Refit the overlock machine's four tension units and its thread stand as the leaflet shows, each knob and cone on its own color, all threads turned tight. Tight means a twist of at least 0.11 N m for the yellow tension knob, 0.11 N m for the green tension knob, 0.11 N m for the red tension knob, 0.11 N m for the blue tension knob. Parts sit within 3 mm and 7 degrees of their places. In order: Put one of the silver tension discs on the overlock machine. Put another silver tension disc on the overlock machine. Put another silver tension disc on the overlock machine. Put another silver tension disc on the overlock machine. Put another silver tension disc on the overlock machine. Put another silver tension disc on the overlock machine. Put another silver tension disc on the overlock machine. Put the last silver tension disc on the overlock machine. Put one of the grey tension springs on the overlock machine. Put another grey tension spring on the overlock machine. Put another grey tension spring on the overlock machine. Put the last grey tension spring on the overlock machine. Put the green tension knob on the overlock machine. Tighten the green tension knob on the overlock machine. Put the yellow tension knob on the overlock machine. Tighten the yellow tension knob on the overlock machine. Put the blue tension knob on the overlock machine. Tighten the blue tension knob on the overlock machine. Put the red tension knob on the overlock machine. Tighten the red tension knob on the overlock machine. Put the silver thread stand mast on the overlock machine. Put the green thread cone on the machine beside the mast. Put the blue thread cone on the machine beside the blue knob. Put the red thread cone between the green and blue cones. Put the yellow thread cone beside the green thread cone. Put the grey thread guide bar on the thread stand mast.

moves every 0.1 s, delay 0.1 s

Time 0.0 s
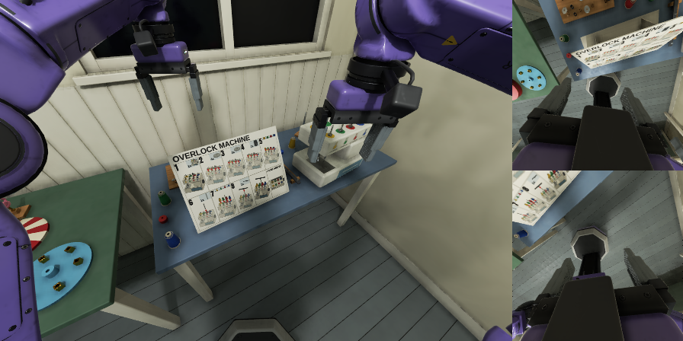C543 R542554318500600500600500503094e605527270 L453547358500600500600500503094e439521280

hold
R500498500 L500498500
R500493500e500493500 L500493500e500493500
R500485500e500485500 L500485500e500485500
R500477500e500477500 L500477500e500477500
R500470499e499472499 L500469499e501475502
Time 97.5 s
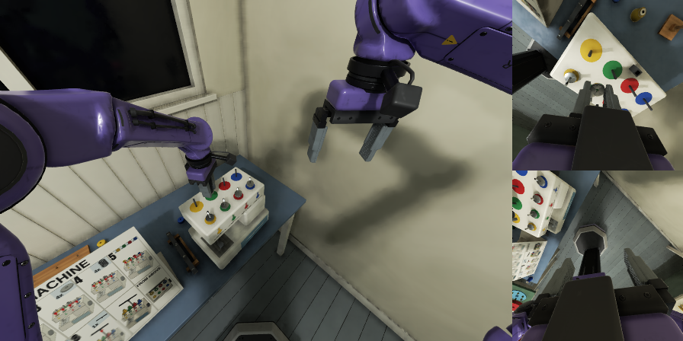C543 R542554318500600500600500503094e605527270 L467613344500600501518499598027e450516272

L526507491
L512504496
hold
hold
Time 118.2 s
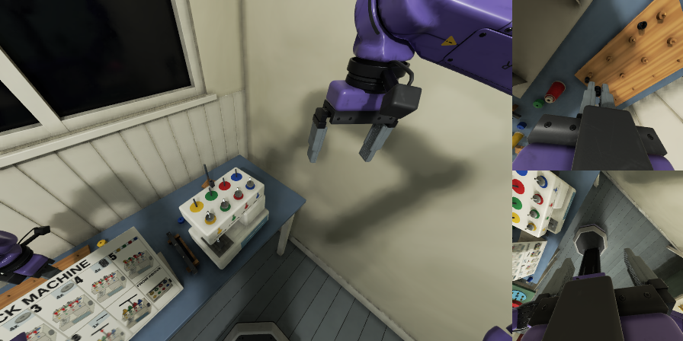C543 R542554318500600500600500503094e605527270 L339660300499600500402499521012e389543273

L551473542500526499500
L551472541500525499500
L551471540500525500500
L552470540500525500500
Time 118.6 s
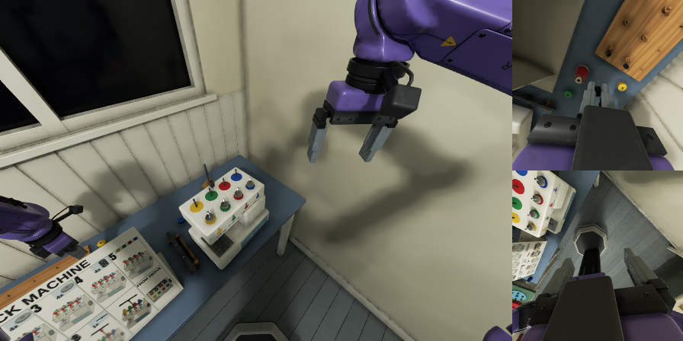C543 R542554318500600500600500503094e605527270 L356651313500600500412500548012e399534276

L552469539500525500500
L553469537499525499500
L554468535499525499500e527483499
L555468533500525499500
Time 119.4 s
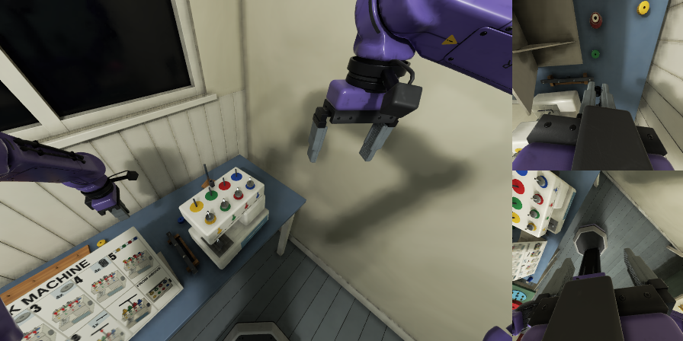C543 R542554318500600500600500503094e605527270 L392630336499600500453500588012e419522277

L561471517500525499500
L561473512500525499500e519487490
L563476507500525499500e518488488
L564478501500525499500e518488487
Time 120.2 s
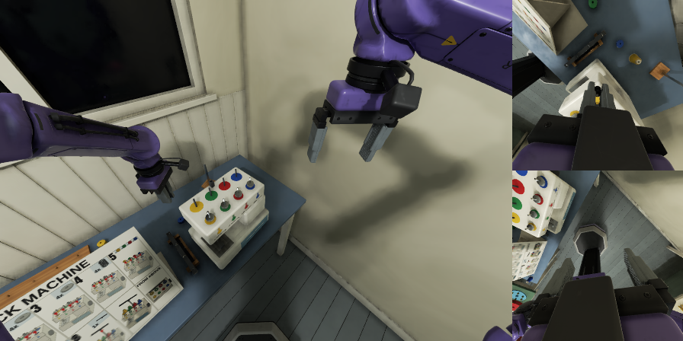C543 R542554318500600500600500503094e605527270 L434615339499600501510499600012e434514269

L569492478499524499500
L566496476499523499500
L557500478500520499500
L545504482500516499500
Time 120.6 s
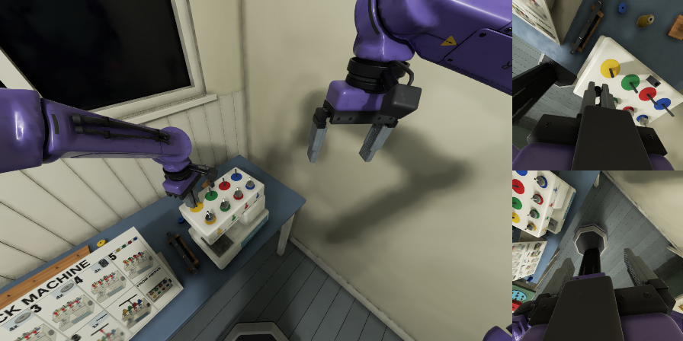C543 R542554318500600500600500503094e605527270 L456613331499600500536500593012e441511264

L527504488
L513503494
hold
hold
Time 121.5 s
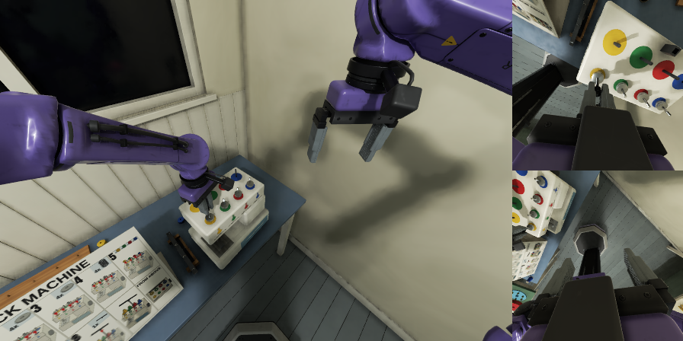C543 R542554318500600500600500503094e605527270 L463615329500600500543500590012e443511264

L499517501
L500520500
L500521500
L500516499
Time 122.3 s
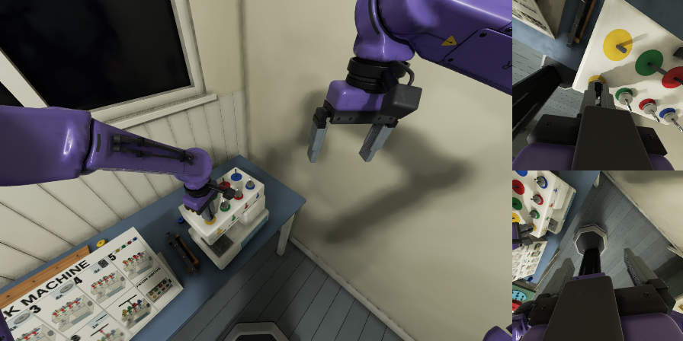C543 R542554318500600500600500503094e605527270 L463624328500600500543500590012e444513268

hold
hold
L500501501500501500510
hold
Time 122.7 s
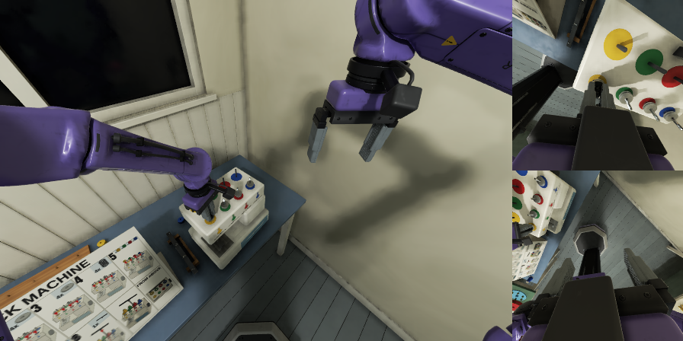C543 R542554318500600500600500503094e605527270 L463623329500600500543500590014e444513268

L500500500
L500499500500500500500
L500497500
L500487500
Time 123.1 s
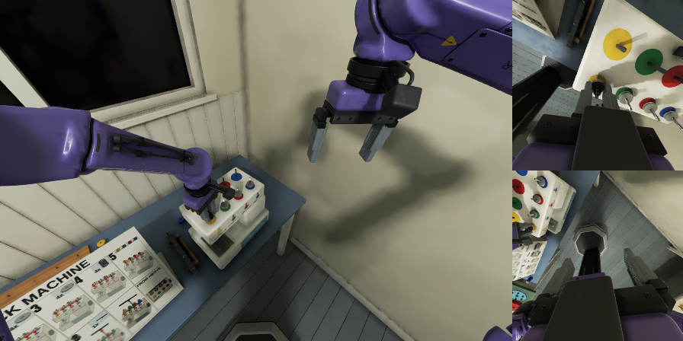C543 R542554318500600500600500503094e605527270 L463623329500600500544500590022e444513269

L498475501
L490469504500498500500
L478472507500495500500
L461482513499491500500
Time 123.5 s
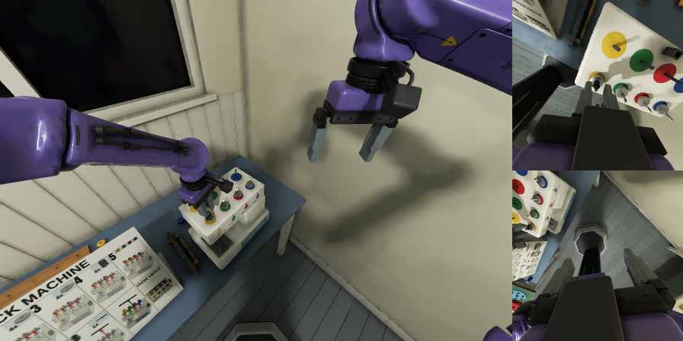C543 R542554318500600500600500503094e605527271 L461615330500600500542500591022e441511264

L446491518500489500500
L436500520499487500500
L431505519500486500500e474507511
L430508515500485501500e473509512
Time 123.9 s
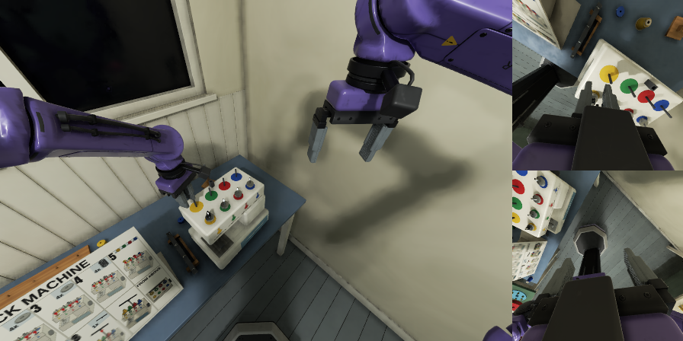C543 R542554318500600500600500503094e605527270 L442613336501600500529500596022e434512266

L430511512500485501500
L431514508500484501500
L432518504500484501500
L432521499501484501500
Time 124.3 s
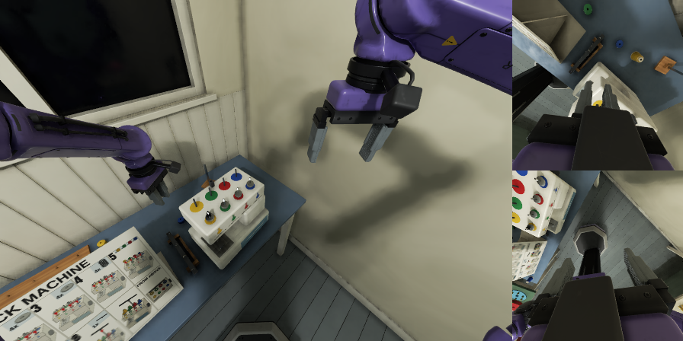C543 R542554318500600500600500503094e605527270 L419617339501600499511500599022e425516270

L433525494501484501500
L434527489500484501500e471514506
L436529485500484501500
L439530481500484500500
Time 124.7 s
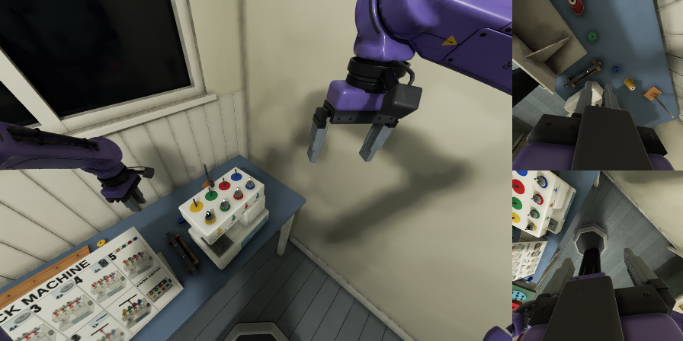C543 R542554318500600500600500503094e605527270 L397626336500600500493500600022e416520272

L441532477500484500500
L443532473500484501500
L444532469500484501500
L446532466500484501500
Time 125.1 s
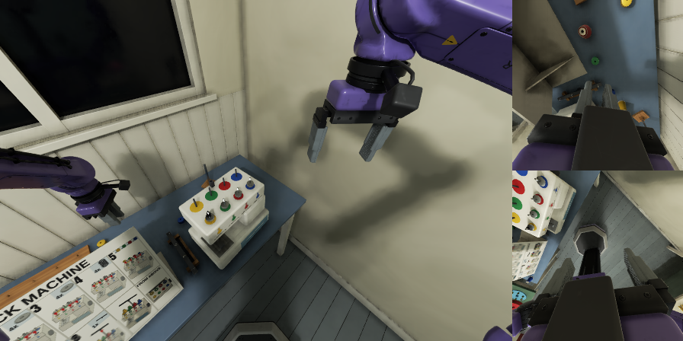C543 R542554318500600500600500503094e605527270 L378636328501600499475501597022e407525273

L447532463501484501500
L449531461501484501500
L450530459500484501500e470518488
L452529457500485500500e470519487
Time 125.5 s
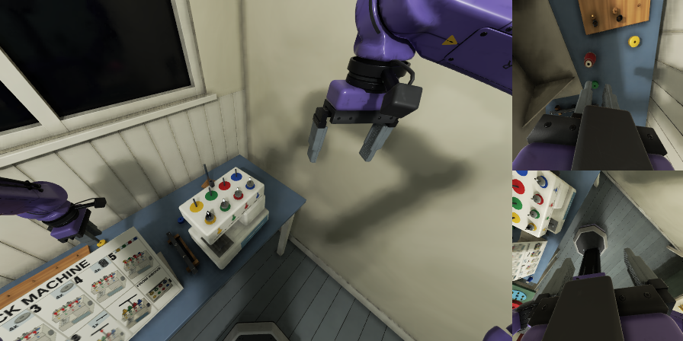C543 R542554318500600500600500503094e605527270 L360647315500600500457500590022e397531270

L453529456500485500500e470520485
L453528454500484500500e472521485
L454528453500484501500e473522484
L454527453500484501500e474524483
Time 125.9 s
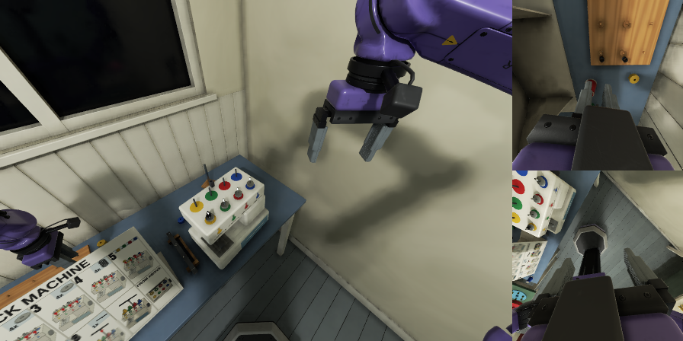C543 R542554318500600500600500503094e605527270 L345656300501600500442500581022e387538265

L455527453500484501500e474526482
L455527452500484501500
L455527452500484501500
L454527453500484500500
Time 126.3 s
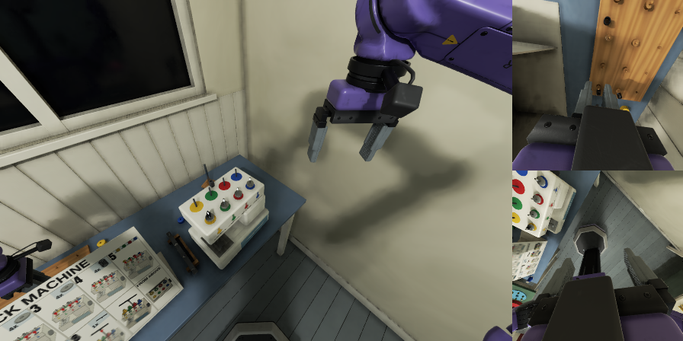C543 R542554318500600500600500503094e605527270 L330665285500600500428500569022e379547259

L454526455500485500500
L460524462500487500500
L469521471500490501500
L482514483500494501500
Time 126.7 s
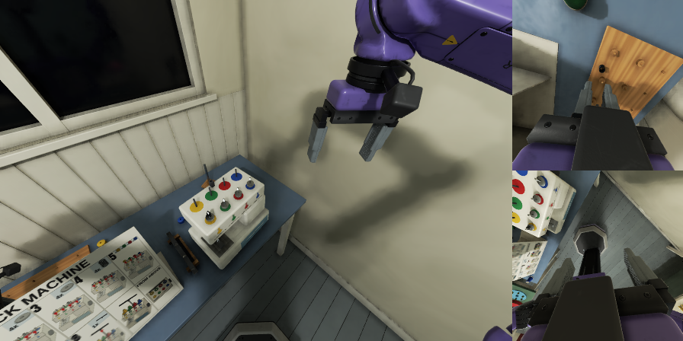C543 R542554318500600500600500503094e605527270 L316674271501600500418501557022e372559252

hold
hold
hold
hold
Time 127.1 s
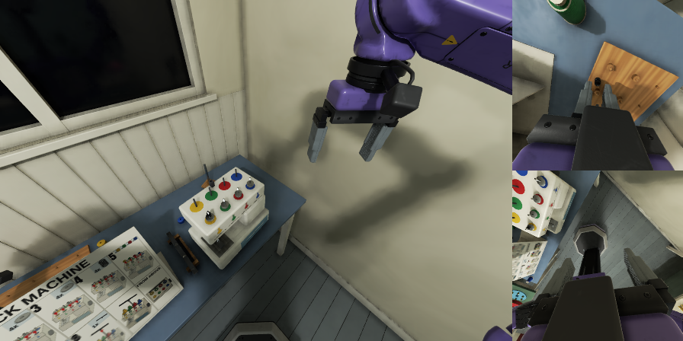C543 R542554318500600500600500503094e605527270 L314675269500600500416500555022e371562251

L499500500
hold
hold
hold
L501508500
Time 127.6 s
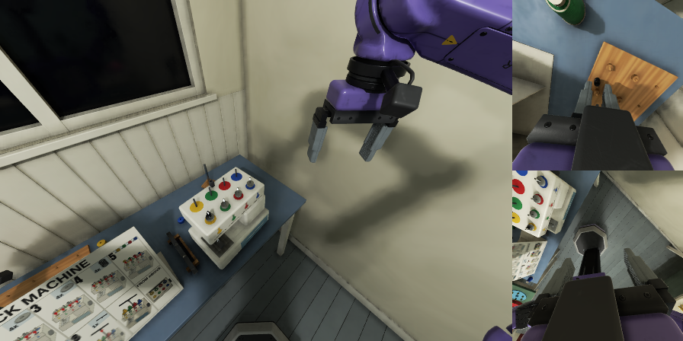C543 R542554318500600500600500503094e605527270 L314676269500600500416500555022e371562251

L501517500
L501521500
L500519500
L500514501
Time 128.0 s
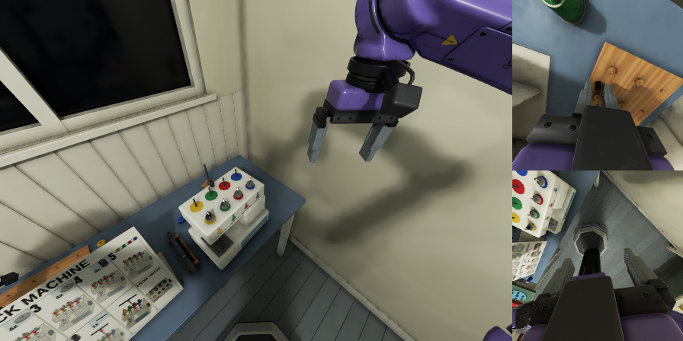C543 R542554318500600500600500503094e605527270 L314681269500600500416500555022e370567251

L501511500
hold
hold
hold
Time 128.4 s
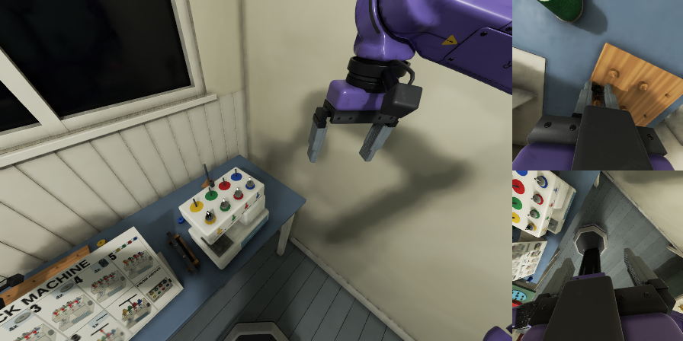C543 R542554318500600500600500503094e605527270 L314684269500600500416500555022e370569250

L500500500500500500478
hold
hold
hold
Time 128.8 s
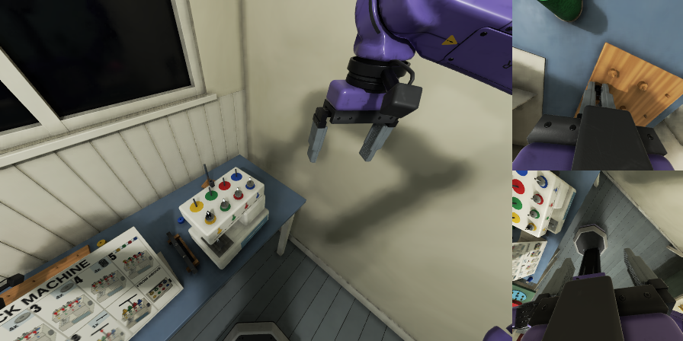C543 R542554318500600500600500503094e605527270 L314684269500600500416500555012e370569250

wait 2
L500488500
L502477502
L512469512500503500500
L524470523499507500500e512464513
L536472534499511500500
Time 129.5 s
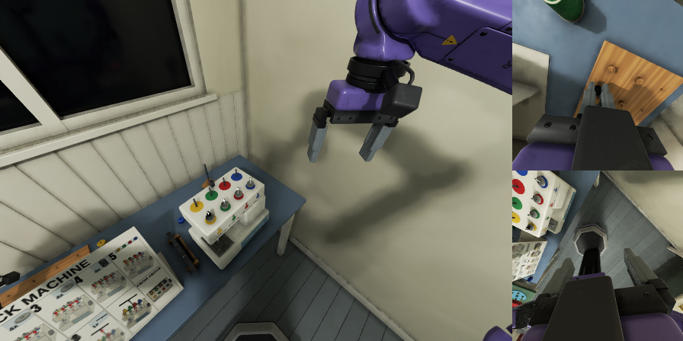C543 R542554318500600500600500503094e605527270 L316677271500600500417500556012e372560253

L542473541499513500500
L545474545500514499500
L547474546500515499500
L547474546500515499500
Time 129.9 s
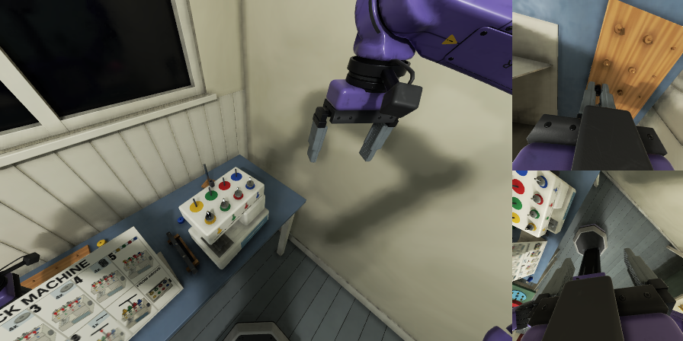C543 R542554318500600500600500503094e605527270 L329668284499600500426500568012e379548260

L547474546500515500500
L546474546500514500500
L547474546500514499500
L547473545500514499500
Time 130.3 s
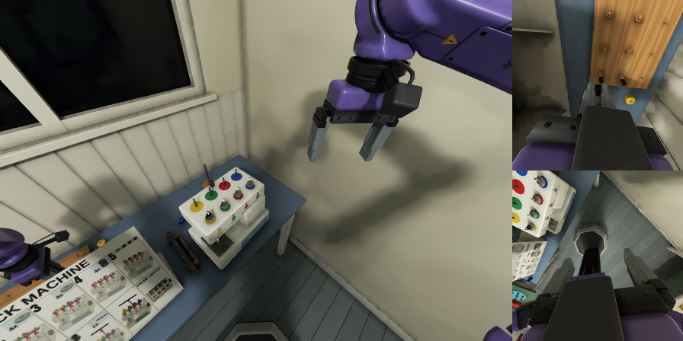C543 R542554318500600500600500503094e605527270 L344660300499600500439500579012e388539267

L548473544500515499500e526479513
L548472543500515500500e526480511
L549472542500515499500e526482510
L549472540500514499500e528483510
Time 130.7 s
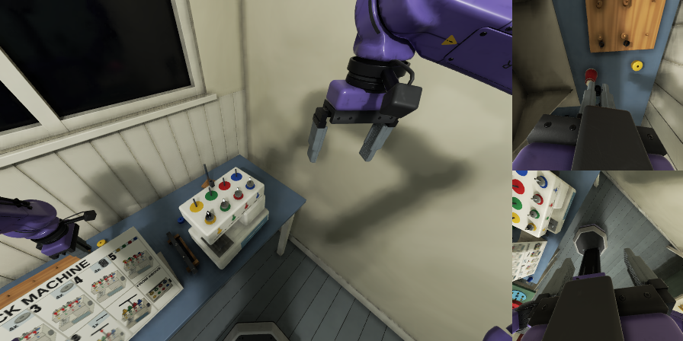C543 R542554318500600500600500503094e605527270 L360651314499600500453500588012e397532272

L551472539500514499500e528484509
L552472537500514500500
L553471535500514500500
L554471532500514500500
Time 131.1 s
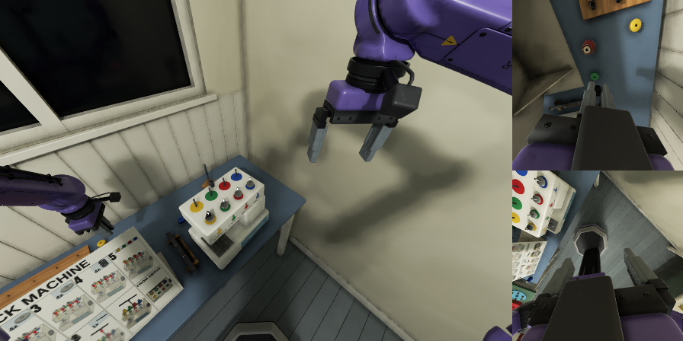C543 R542554318500600500600500503094e605527270 L377641327499600500468500595012e407527275

L556471531500515499500
L557471529500515499500
L558472526500514499500
L559472523500514500500e525490499
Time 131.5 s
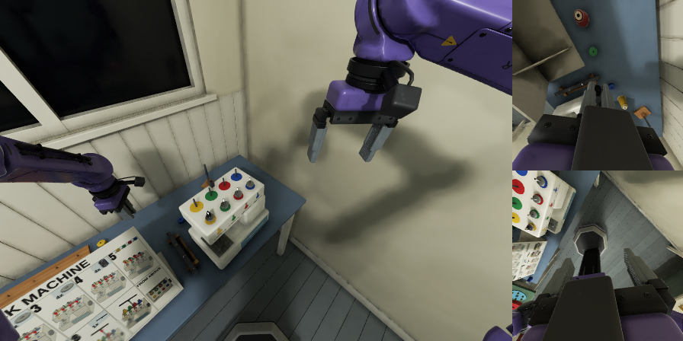C543 R542554318500600500600500503094e605527270 L395632338500600500484500599012e417523276

L560473521500514500500
L562473518500514500500
L563474516500514499500
L564476512500514499500
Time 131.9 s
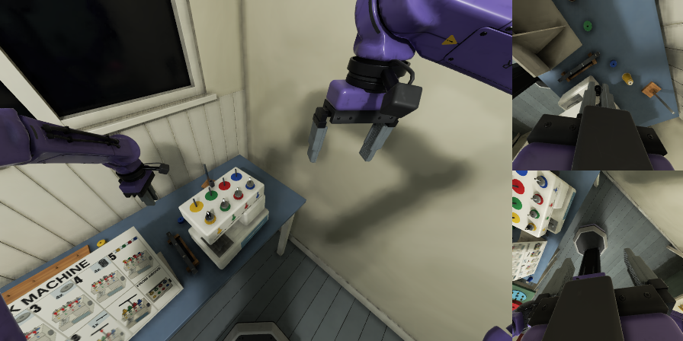C543 R542554318500600500600500503094e605527270 L415622345499600500500500600012e426519276

L565478510500515499500
L567481505500515499500
L568484501500515500500e524495497
L568488496500514500500
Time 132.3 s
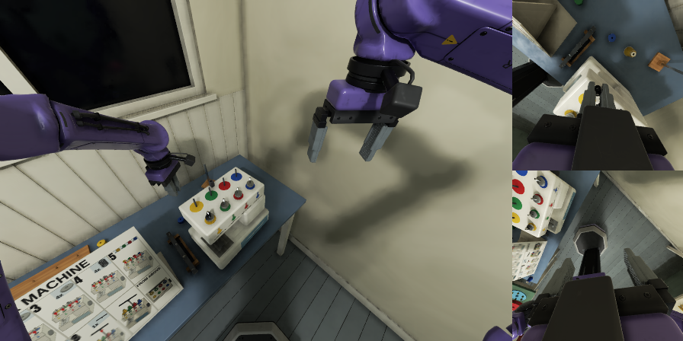C543 R542554318500600500600500503094e605527270 L437615348500600500517500598012e435517275

L568491493500514500500
L568495489500514499500
L566498486500514499500
L557503485500512499500
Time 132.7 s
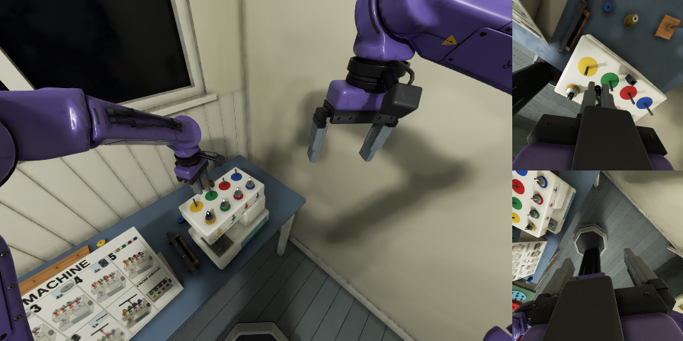C543 R542554318500600500600500503094e605527270 L460612346499600500533500594012e444516274

L543506486500509499500
L526506491
L512503495500503499500
hold
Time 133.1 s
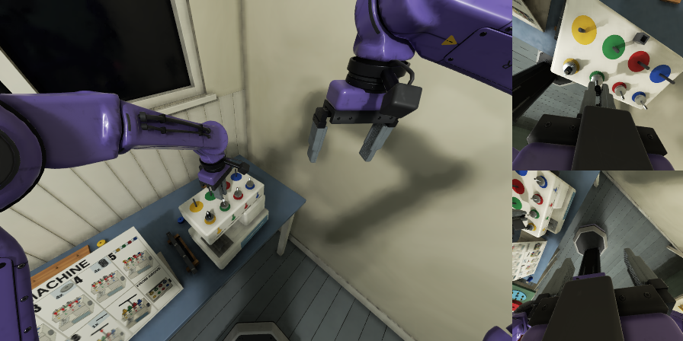C543 R541554318500600500600500503094e604527270 L474614341500600500542500591012e448517273

hold
hold
hold
L499503500
L499507500
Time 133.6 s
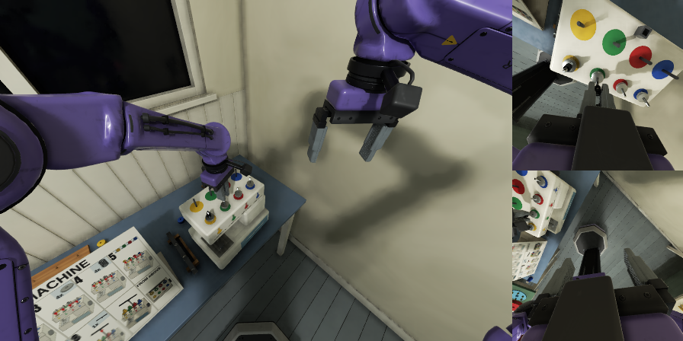C543 R542554318500600500600500503094e605527270 L474614341500600500543500590012e448516273

L499513500
L500517500
L500520500
L500521500
